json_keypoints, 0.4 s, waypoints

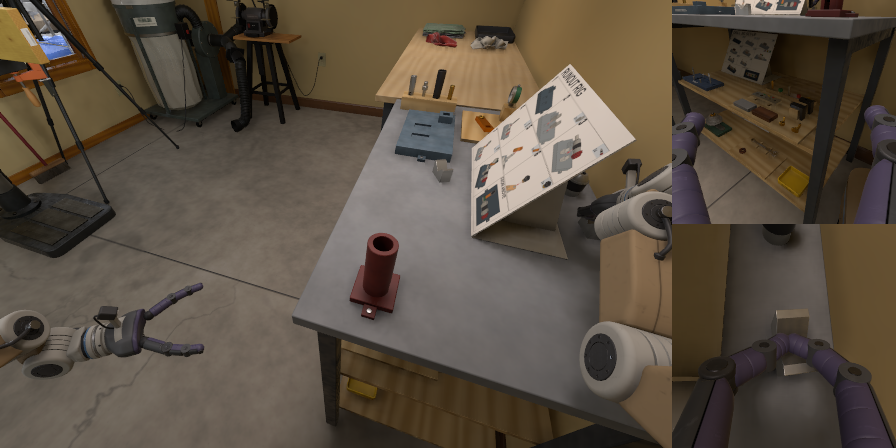R 576 -566 866, 57 -36 -73, -37 -92 16, 0, tips 0 -2 144, 0 8 146. L 397 289 751, 35 -93 -7, -93 -36 5, 126, tips 0 75 146, 0 -74 147. Base. Head 1 44. Camera 113 1 1285, 72 1 -69, 1 -100 0
{"right": {"points": [507.5, -522.9, 953.8, 580.2, -557.2, 864.1, 572.8, -575.5, 867.4], "thumb": [0.0, -1.9, 144.4], "index": [0.0, 7.8, 145.9]}, "left": {"points": [354.7, 401.1, 759.2, 328.7, 263.1, 754.7, 465.1, 315.0, 747.1], "thumb": [0.0, 74.6, 146.0], "index": [0.0, -74.1, 146.5]}, "base": [0.0, 0.0, 0.000], "head": [0.009, 0.761]}

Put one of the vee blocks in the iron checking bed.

{"right": {"points": [490.3, -544.7, 966.5, 575.4, -541.4, 875.6, 555.1, -604.7, 878.7], "thumb": [0.0, -31.8, 146.1], "index": [0.0, 32.6, 146.6]}, "left": {"points": [354.7, 401.2, 759.2, 328.7, 263.2, 754.5, 465.1, 315.2, 747.0]}, "base": [0.0, -0.2, 0.000]}
